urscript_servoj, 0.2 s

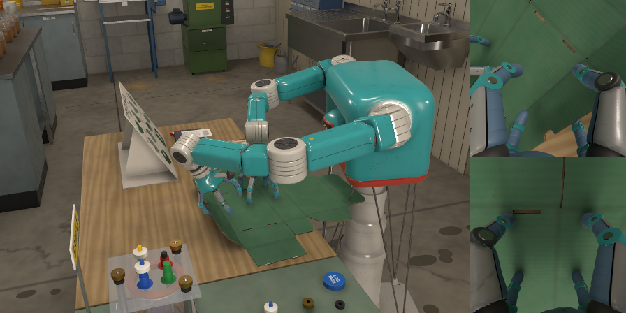R joints 87 5 -77 75 -98 85 114, 392 97 14, -1 0 -100, -89 45 1, 108, tips 0 -61 123, 62 0 123, 0 61 123, -62 0 123. L joints 78 45 -69 63 -72 104 142, 499 245 70, -44 -14 -89, -29 96 -1, 86, tips 0 50 123, 50 0 124, 0 -50 123, -52 0 123. Torso joints 372. Base. Camera 458 1432 777, 0 -90 -43, -100 1 -3
servoj([1.5214, 0.0809, -1.3356, 1.3077, -1.7126, 1.4882, 1.9833]) # right
rq_move(36) # right
set_thumb([0.000, -0.061, 0.123]) # right
set_index([0.062, 0.000, 0.123]) # right
set_middle([0.000, 0.061, 0.123]) # right
set_ring([-0.062, 0.000, 0.123]) # right
servoj([1.3700, 0.7821, -1.2126, 1.0932, -1.2544, 1.8114, 2.4758]) # left
rq_move(81) # left
set_thumb([0.000, 0.050, 0.123]) # left
set_index([0.050, 0.000, 0.124]) # left
set_middle([0.000, -0.050, 0.123]) # left
set_ring([-0.052, 0.000, 0.123]) # left
set_torso([0.372])
set_base([0.000, 0.000, 0.0000])

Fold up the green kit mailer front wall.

servoj([1.5022, 0.0785, -1.3513, 1.3022, -1.7314, 1.4630, 1.9820]) # right
rq_move(42) # right
set_thumb([0.000, -0.060, 0.123]) # right
set_index([0.045, 0.000, 0.125]) # right
set_middle([0.000, 0.059, 0.123]) # right
set_ring([-0.060, 0.000, 0.123]) # right
servoj([1.4041, 0.8454, -1.2748, 1.1778, -1.1582, 1.7989, 2.5084]) # left
rq_move(80) # left
set_index([0.050, 0.000, 0.123]) # left
set_ring([-0.050, 0.000, 0.123]) # left
set_base([0.000, 0.000, -0.0007])
